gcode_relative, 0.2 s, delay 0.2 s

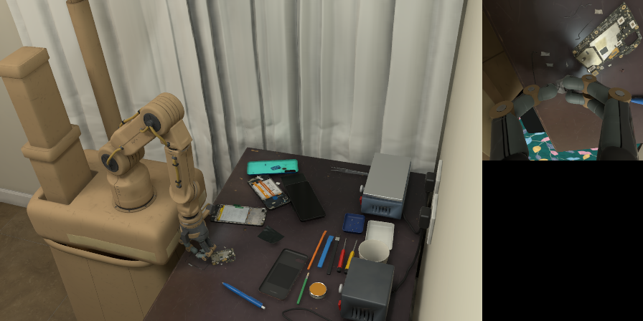R 246 -32 763, 2 0 -100, 99 -14 2, 7, tips 0 -13 109, 10 7 110, -10 9 109. Camera 775 -833 1788, -34 72 -61, 93 36 -9

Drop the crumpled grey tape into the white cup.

G91 G1 X-0.3 Y-0.7 Z0.0 A0.0 B0.0 C0.0 S0.0
